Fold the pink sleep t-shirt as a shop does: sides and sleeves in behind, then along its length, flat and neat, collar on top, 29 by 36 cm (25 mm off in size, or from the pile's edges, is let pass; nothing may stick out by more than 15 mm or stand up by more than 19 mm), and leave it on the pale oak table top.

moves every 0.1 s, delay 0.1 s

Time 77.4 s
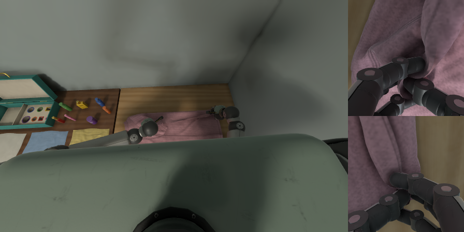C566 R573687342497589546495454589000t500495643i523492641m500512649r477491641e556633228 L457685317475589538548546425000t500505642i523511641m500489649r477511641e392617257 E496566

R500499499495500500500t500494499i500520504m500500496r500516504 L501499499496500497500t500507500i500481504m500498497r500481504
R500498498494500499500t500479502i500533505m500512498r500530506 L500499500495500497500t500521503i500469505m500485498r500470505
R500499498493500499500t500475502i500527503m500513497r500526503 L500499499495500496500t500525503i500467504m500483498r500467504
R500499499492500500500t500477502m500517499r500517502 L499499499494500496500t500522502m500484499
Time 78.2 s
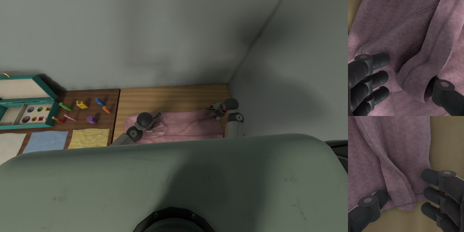C566 R573687341499596527495473596040t500470645i523527647m500528646r477526647e555635238 L457685317486596522552526419041t500530645i523473647m500472647r477473647e408628234 E496566

R500499498491500500500 L499499499493500496500
R500499498491500500500i500501500 L498500499493500496500
R500499499492500499500 L498500500494500496500
R499499499492500499500 L499500499494500496500
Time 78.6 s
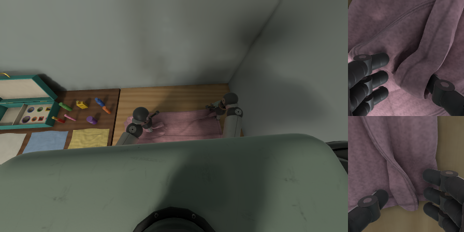C566 R573687341499599512494488599040t500470645i523528646m500528646r477528647e554635246 L457686317494599510553512416041t500530645i523472647m500471647r477472647e427633227 E496566

R500499498493500500500 L499499499494500497500
R500498498494500500500 L500500499495500497500
R500499498494500499500 L499500499496500497500
R500499499495500499500 L500499499497500498500
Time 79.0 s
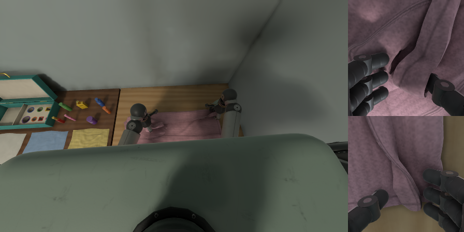C566 R573687340500600503494497600040t500470645i523528646m500528646r477528647e554635250 L457686316499600503554503416041t500530645i523472647m500471647r477472647e434634227 E496566

L500499499498500499500
hold
hold
hold
R499500498 L500501498499500499500
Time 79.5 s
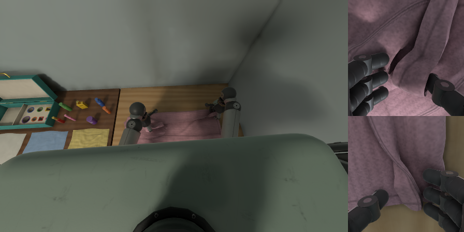C566 R573687340500600500495500600040t500470645i523528646m500528646r477528647e555634252 L457686316500600500554500416041t500530645i523472647m500471647r477472647e438634228 E496566

R499501497 L501502498498500499500
R499501497 L502503497498500499500
R499501497 L502503497498500499500
R499501497 L501503496498500499500
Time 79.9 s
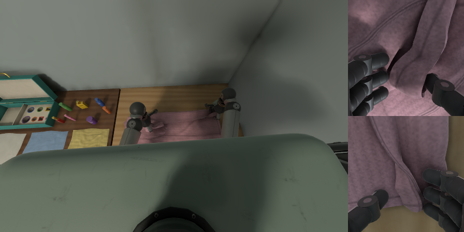C566 R573688339500600500495500600040t500470645i523528646m500528646r477528647e555635251 L457687315501600497554497416041t500530645i523472647m500471647r477472647e440634228 E496566

R499501496 L501502496499500499500
R499501495 L503502494499501499500
R500501494 L504501492499501499500
R500500494 L505500491499500499500
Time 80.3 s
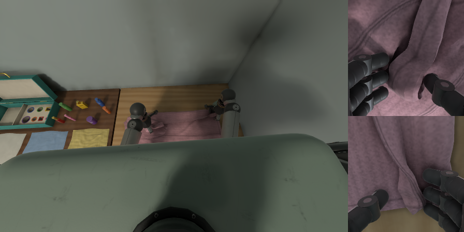C566 R573689337500600500494500600040t500470645i523528646m500528646r477528647e555635250 L458688313503600495553494415041t500530645i523472647m500471647r477472647e441634227 E496566

R500500494 L505500491499500499500
R500500493 L505500491498501499500
R500500493 L505500491
R500500494 L505500491499501499500
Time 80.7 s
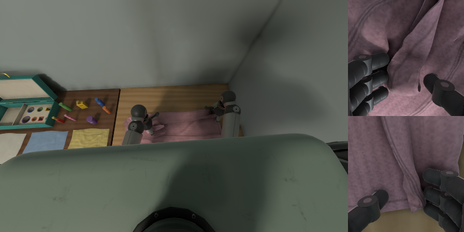C566 R573689335500600500494500600040t500470645i523528646m500528646r477528647e554635248 L460688310504600493552492415041t500530645i523472647m500471647r477472647e442634225 E496566

R501500494 L504501491499501499500
R501500493 L504501491499501499500
R500501493 L505501491499501499500
R500501493 L505500490498501499500
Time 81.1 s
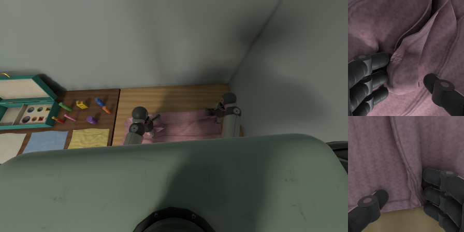C566 R573689333500600500494500600040t500470645i523528646m500528646r477528647e553635246 L462689307505600492551490415041t500530645i523472647m500471647r477472647e443634222 E496566

R500500494 L505500491
R500500494 L505500491
R500500494 L504500490
R500500493 L504500490
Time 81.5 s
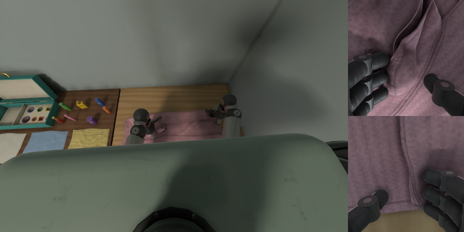C566 R573690330500600500494500600040t500470645i523528646m500528646r477528647e553635243 L465689302506599490550488414041t500530645i523472647m500471647r477472647e442633219 E496566

R500500493 L505500491
R500500493 L506500491
R501500494 L505501491
R501500494 L505501491
